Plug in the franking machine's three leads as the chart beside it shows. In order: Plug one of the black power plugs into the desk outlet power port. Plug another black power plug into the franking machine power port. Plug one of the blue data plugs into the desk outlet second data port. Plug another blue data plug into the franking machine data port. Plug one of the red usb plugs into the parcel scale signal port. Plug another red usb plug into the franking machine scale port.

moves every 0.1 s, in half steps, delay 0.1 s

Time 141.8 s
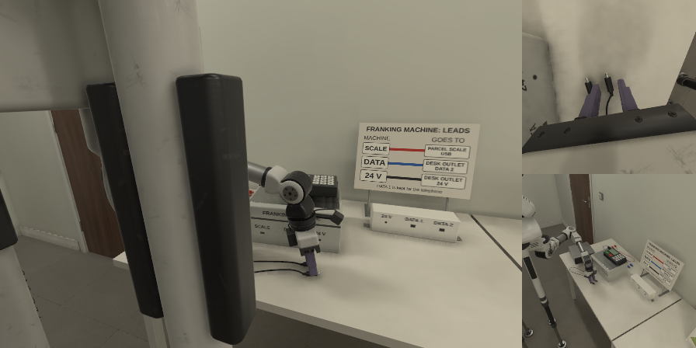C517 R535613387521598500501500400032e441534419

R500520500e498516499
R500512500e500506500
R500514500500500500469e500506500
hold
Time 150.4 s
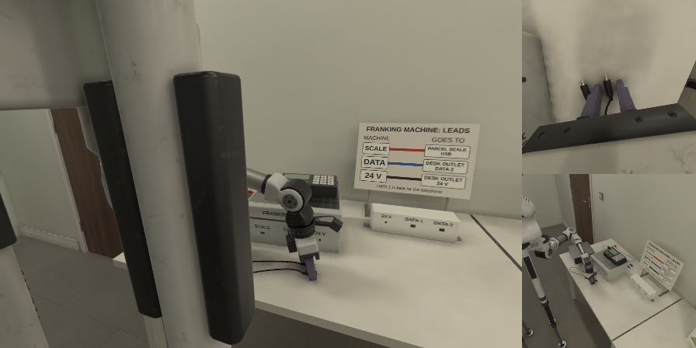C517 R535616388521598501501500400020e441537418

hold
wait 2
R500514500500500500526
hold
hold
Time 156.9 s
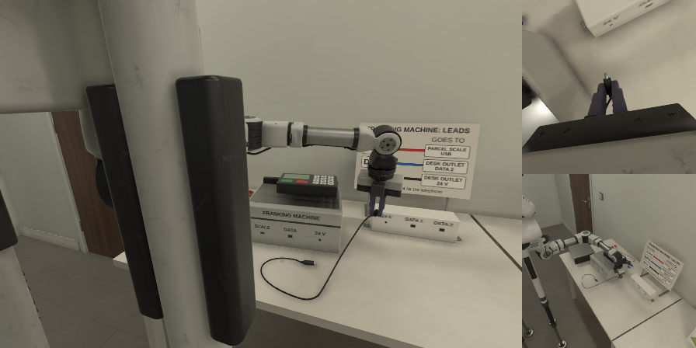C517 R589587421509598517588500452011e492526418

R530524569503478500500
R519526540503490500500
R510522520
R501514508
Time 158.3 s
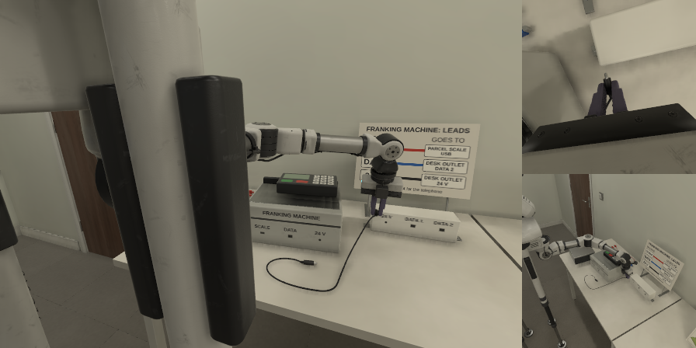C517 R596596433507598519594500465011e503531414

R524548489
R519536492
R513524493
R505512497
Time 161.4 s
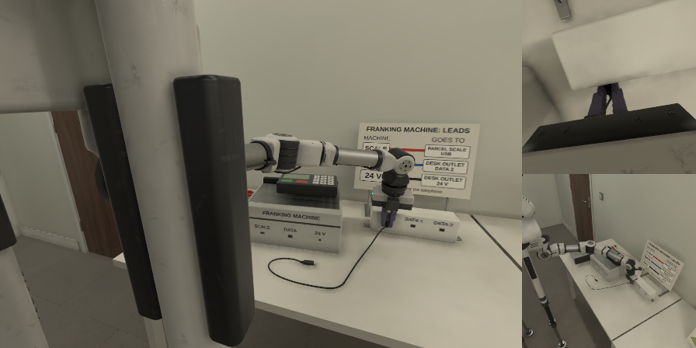C517 R606606435507598517594500465011e515537407

hold
R505500509
R503500505502500497500
R502500501501500498500
R500498497500500500500
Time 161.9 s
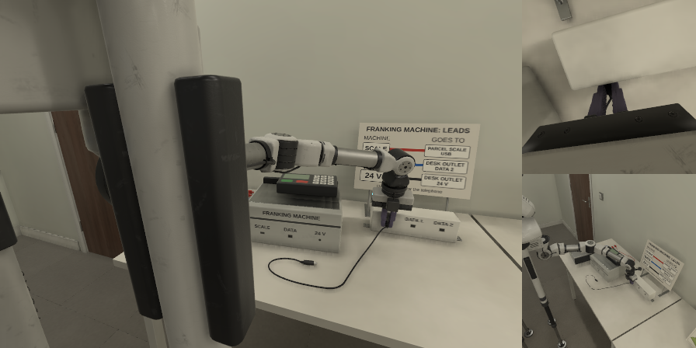C517 R606606435507598518594499465011e514537407

hold
hold
R500498500
R502498501499500502521
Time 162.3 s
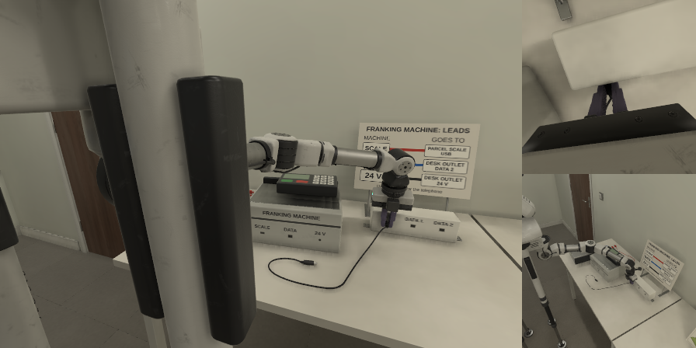C517 R606606435507598519594499465011e514537408

hold
hold
hold
hold
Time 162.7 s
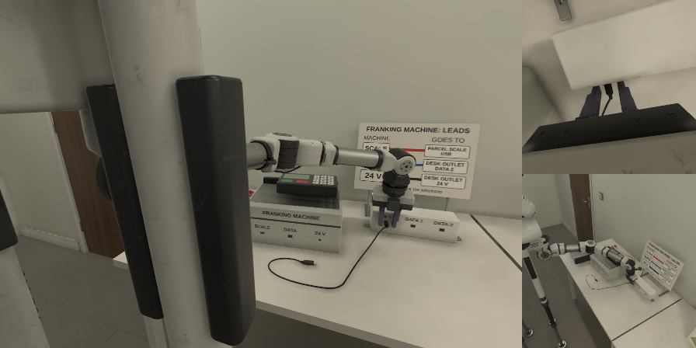C517 R607606435507598518594500465032e515537407

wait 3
R500496500
R500486500
R498468499
R498450499500500500506
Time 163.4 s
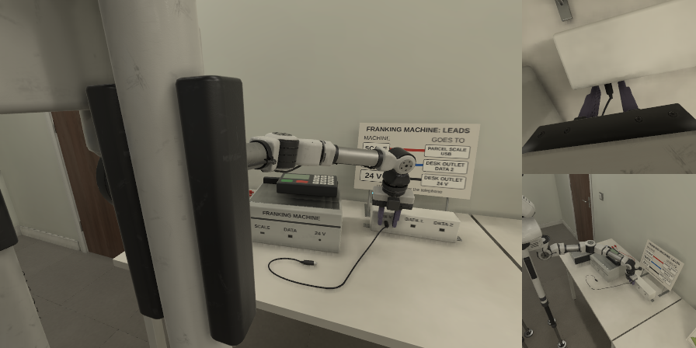C517 R606605435507598518594500465032e514536407

R500426497
R499404494e492458507
R496390486500502500500
R490390474500504500500
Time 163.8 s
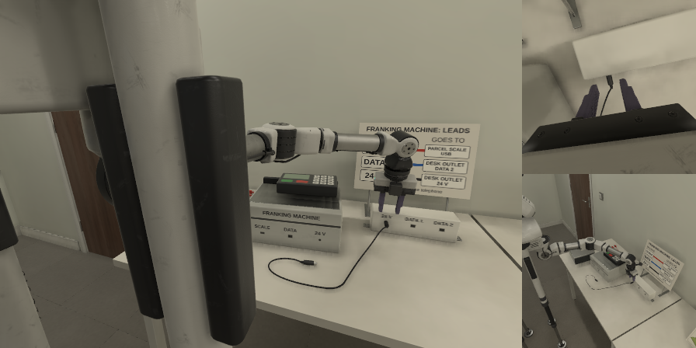C517 R606590434507598518594500465038e513529408

R481408447500508500500
R470434418500512500500
R460460392499518502500
R455476376499522502500
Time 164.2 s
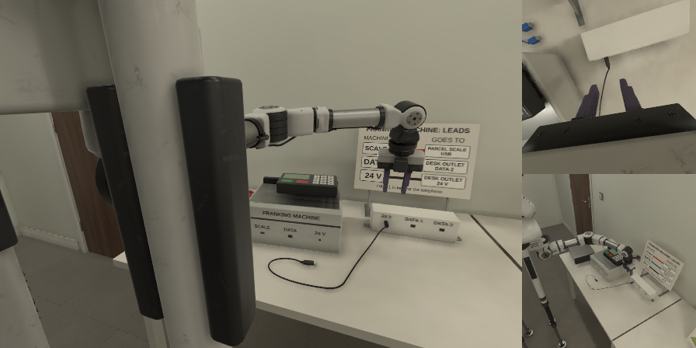C517 R602571423509598518592499460038e507519411

R454486364499522502500e473490512
R453488363500522500500e481494508
R453488363500522500500e493494502
R453488366499522502500
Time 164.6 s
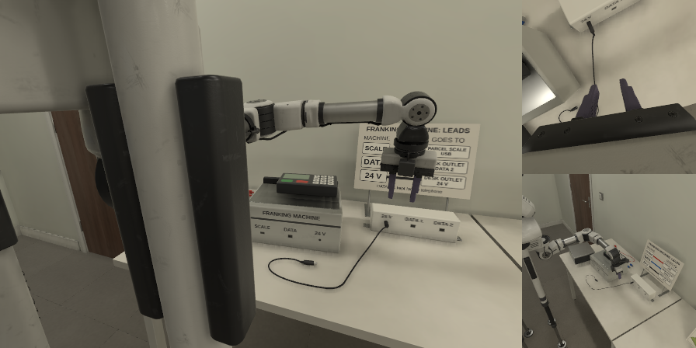C517 R593567397511598517584500446038e501516414

R458488375499520502500
R463490392499518502500
R474494421497512500500
R484496449497508500500
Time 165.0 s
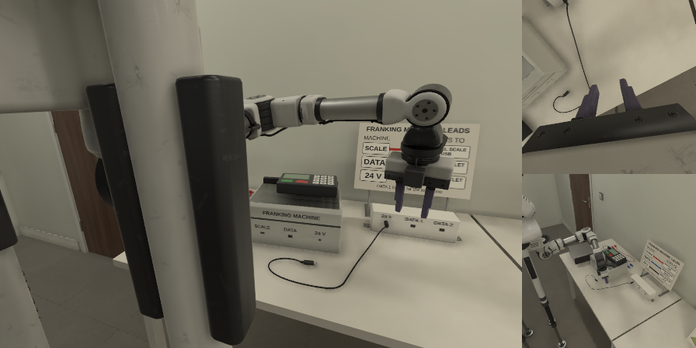C517 R584565371513598516576500435038e502513413

R493498477
hold
hold
hold
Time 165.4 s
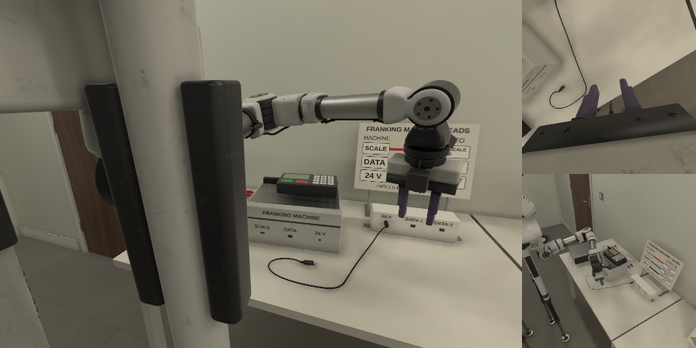C517 R582564365514598514573500432038e503512412

B501501504
B507505516
B515511533
B523516549
B528520560
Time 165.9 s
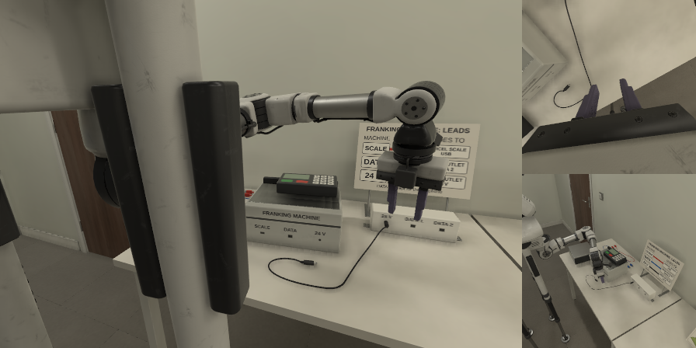C517 R577564373513598515576500435038e497513418

B531523566
B532523568
R498500499 B530521564
B525518554
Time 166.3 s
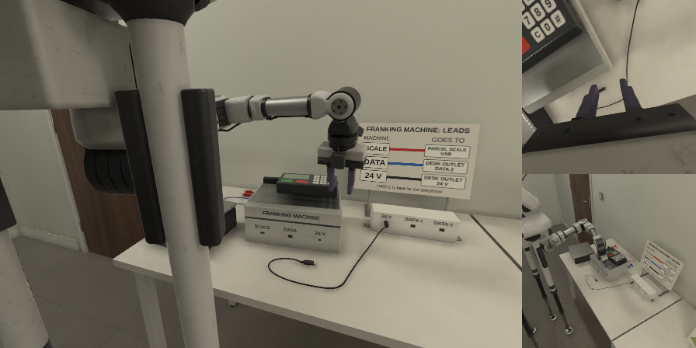C517 R552564411510598517587500450038e465513440

B518514540
B510508523
hold
hold
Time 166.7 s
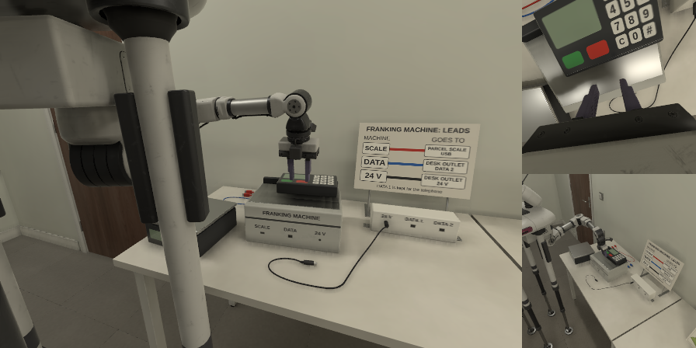C517 R531564433508598518592499462038e441513451

hold
hold
hold
hold
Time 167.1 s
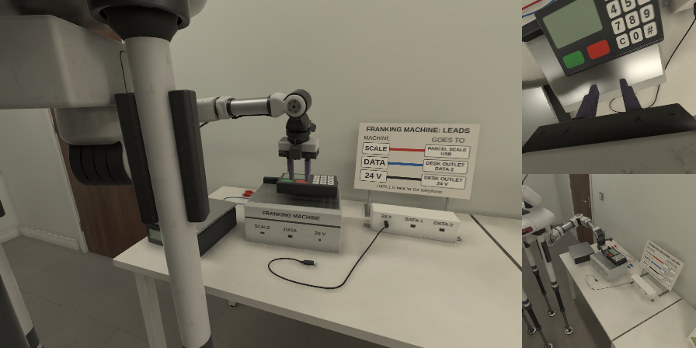C517 R532564433508598518592500461038e442513450

hold
R501504493501508498500
R501508486501518498500
R503514474504532498500
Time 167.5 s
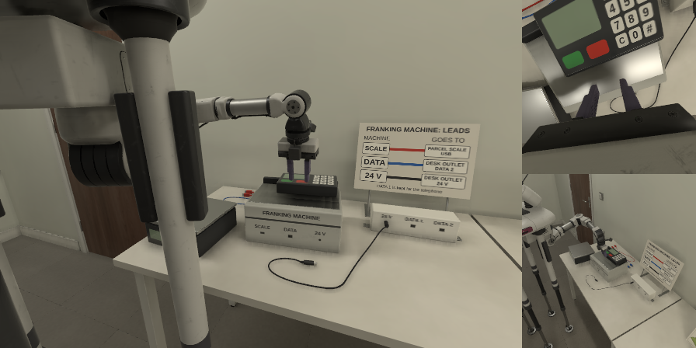C517 R532565432509598518591499458038e442513451

R504518465505546497500
R506524451508562493500
R507528442507572491500
R507530439506574489500
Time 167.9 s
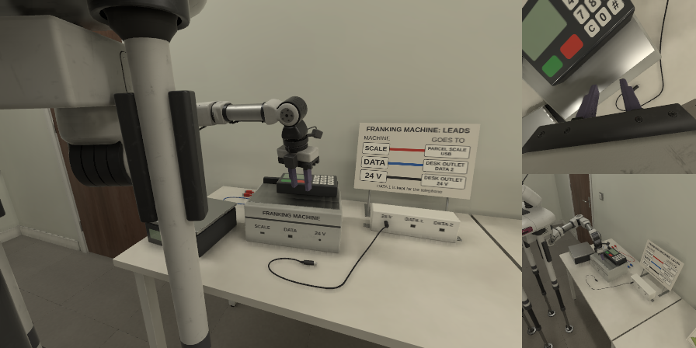C517 R533569424519597518570500428038e440515451

R507530439505574491500
R507530437503576490500e486542504
R505532432501576488500
R504536437501570488500
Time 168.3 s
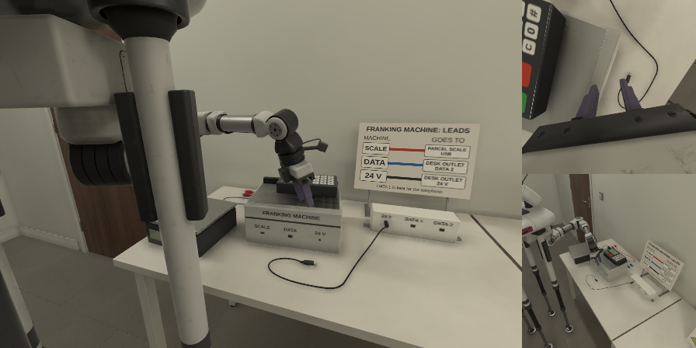C517 R535575411533594507522499403038e438522452

R503542444500562490500
R503558457499550492500
R502572468499536494500
R501578483500518497500e497554498
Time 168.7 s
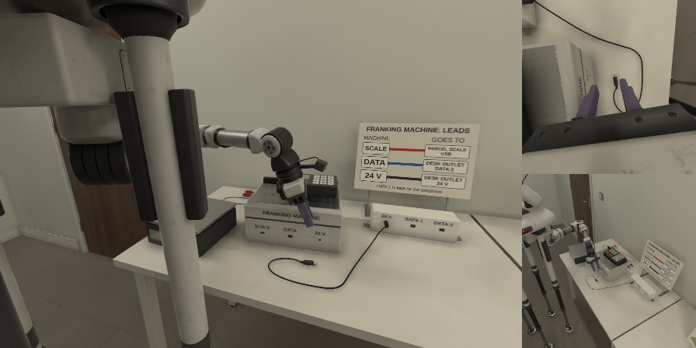C517 R535586400539592493481500402038e436530452

R501574493498506499500e498548496
R498556499e495536496
R498536499
R500516500
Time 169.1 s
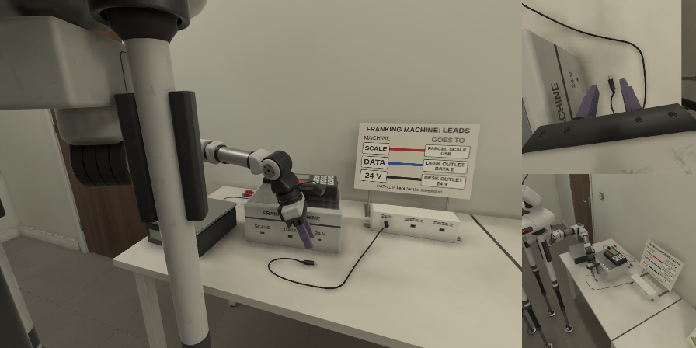C517 R535599399539591490476500403038e435540452

R500506500
hold
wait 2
R499518502500496500494
R497536500500494500500
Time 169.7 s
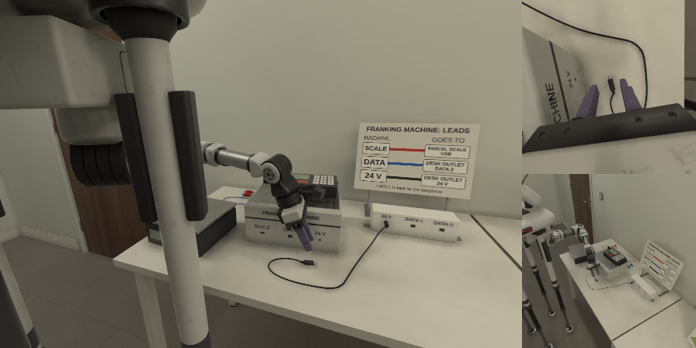C517 R535601399539591490476500403038e435541451

R496552499500492500500
R497556500501492498500
R497548500
R498536499
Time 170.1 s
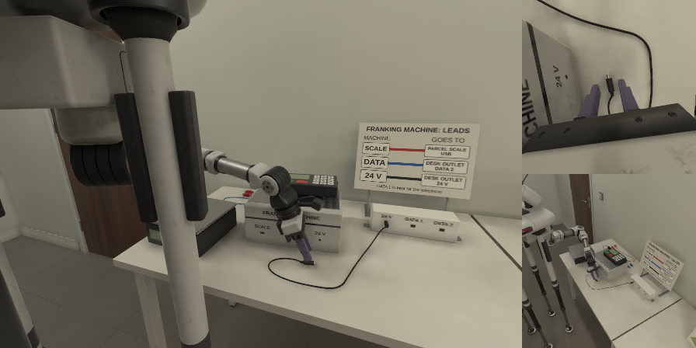C517 R535610399540591492481500402032e435546450

R500522500
R500514500
hold
hold
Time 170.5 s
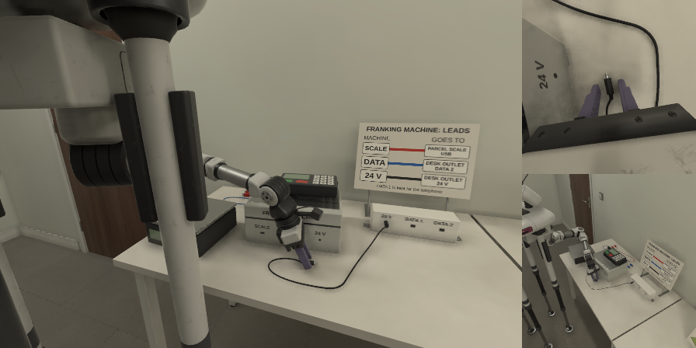C517 R535616399540591493482500402032e435549450

hold
R500502500499500502468
hold
hold
hold
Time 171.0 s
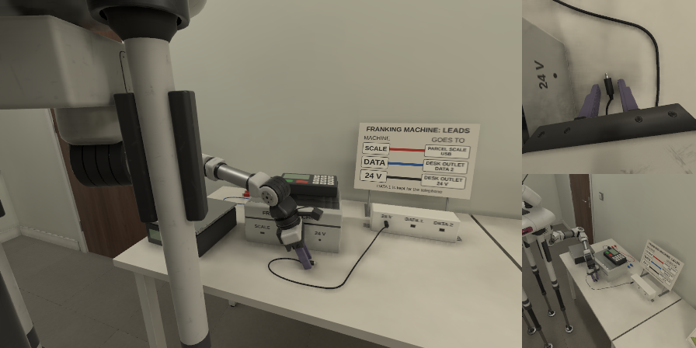C517 R535616399540591493482500402032e435549450

hold
hold
hold
hold
hold
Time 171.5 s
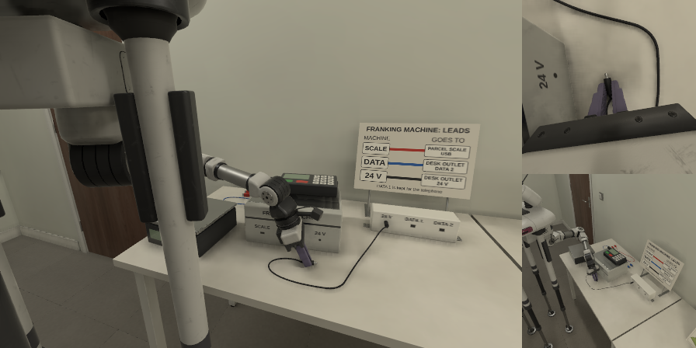C517 R535616399540591493482500402011e435549450

hold
R498498499
R494490498e496500499
R487472494e489492501
R479458491500498500500e485484503
R471452488500490503500
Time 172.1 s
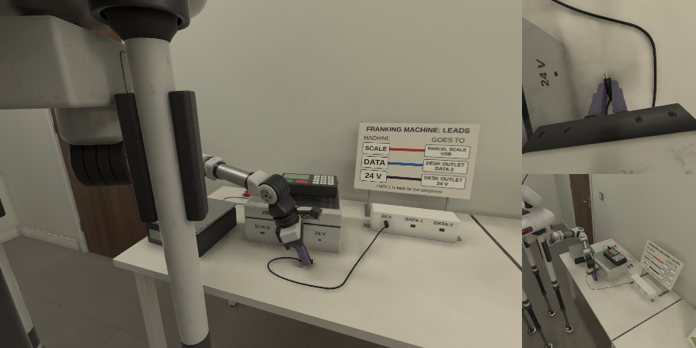C517 R533613398540591493482500402011e434548450

R470452486499480507500
R473456492497462510500
R481462498497446513500
R492470504499434514500
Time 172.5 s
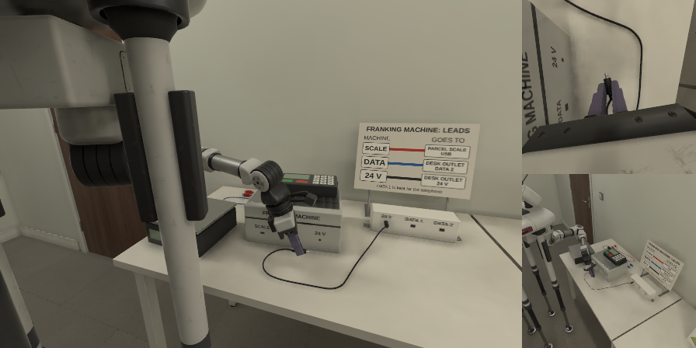C517 R527603396537593498497499400011e433544451

R501474508502428514500e564504497
R506476512504424508500
R506474512505422504500
R506472515508418499500e565484492
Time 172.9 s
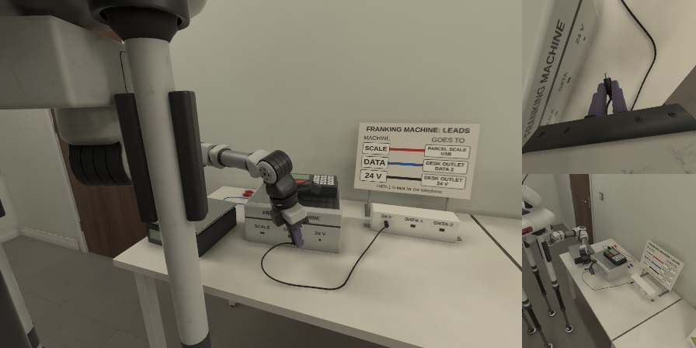C517 R527597397526596513546500411011e445544450

R506474515511418496500e573440491
R510478516511426493500e563416494
R512482520509436492500e554416489
R515490522508452493500e537450491
